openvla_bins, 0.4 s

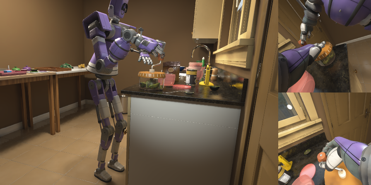R 128 -223 1102, 63 58 51, 51 19 -84, 26, tips 17 25 124, 25 67 125, 6 66 125, -10 43 56. L 27 -157 1249, -4 100 -5, -23 4 97, 30, tips 57 -104 74, 27 -144 96, 5 -153 102, -18 -145 98. Base. Camera 1099, 4 -98 -19

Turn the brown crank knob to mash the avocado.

128 128 128 128 128 128 30 128 128 128 128 128 128 128 128 128 128 128 128 131 153 112 123 127 132 78 127 128 128 128 128 128 128 128 128 128 128 128 128 128 128
